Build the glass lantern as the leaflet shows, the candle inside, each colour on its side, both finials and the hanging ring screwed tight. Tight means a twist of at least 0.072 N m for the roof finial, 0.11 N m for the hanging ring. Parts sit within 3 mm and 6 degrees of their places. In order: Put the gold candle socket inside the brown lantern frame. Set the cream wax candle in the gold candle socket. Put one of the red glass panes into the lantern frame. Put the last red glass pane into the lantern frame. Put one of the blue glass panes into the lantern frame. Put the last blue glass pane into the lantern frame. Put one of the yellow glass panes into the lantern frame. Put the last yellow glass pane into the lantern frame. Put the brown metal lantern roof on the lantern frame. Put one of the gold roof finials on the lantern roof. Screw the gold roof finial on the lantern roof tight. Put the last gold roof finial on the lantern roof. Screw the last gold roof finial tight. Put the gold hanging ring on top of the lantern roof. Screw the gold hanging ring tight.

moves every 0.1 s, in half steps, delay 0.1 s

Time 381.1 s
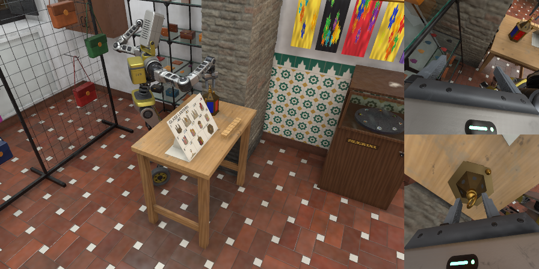C536 R517753743500600500417500445046e473718689 L407706883576563485474509404110e314719880

R502500501500390500500
R500500500500390500500
R500500500500392500500
R500500500500392500500
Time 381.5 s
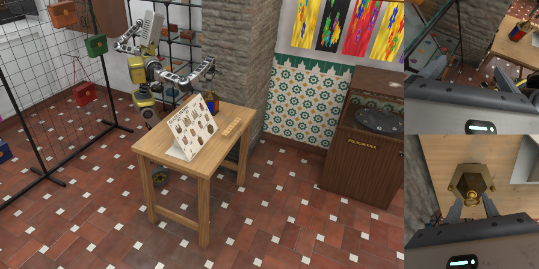C536 R517753743500600500485500401046e473719689 L407706883576563485474509404110e314719880

R500500500500390500500e499496502
R500500500500390500500
R500500500500392500500
R500500500500392500500
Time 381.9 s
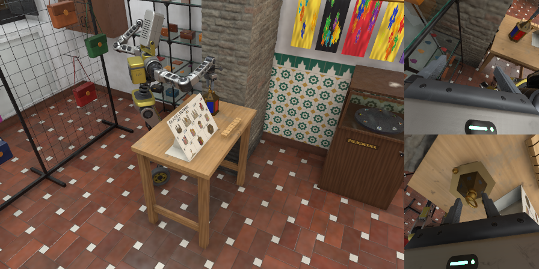C536 R517753743500600500571500429046e473719689 L407706883576563485474509404110e313719879

R500500500500392500500
R500500500500390500500
R500500500500390500500
R500500500500392500500e499496497
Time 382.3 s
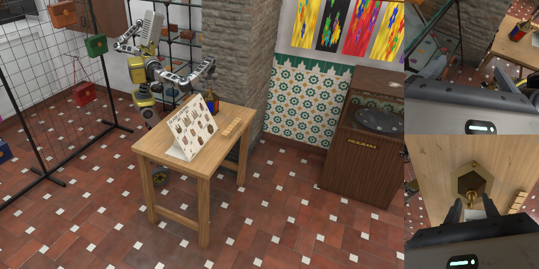C536 R517753743500600500600500495046e473719690 L407706883576563485474509404110e313719879

R500500500500392500500
R500500500500392500500
R500502500500390500500
R500500500500390500500
